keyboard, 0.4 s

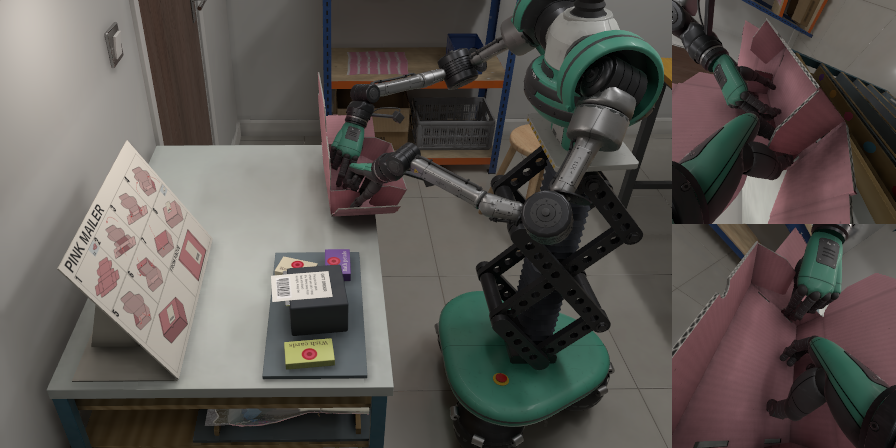R 24 882 1444, -26 97 2, -17 -2 -99, 63, tips 15 8 124, 24 86 125, 6 85 125, -10 40 66, -21 39 59. L 43 871 1298, -50 86 -10, 19 0 -98, 0, tips 15 -40 124, 25 -52 126, 9 -52 124, -10 -43 56, -22 -42 51. Base. Camera 901, 0 58 81, 100 0 0

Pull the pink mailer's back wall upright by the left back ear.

R> x1 index 1 -1 1 L> a1 f3 thumb -3 1 1 middle 0 2 -2
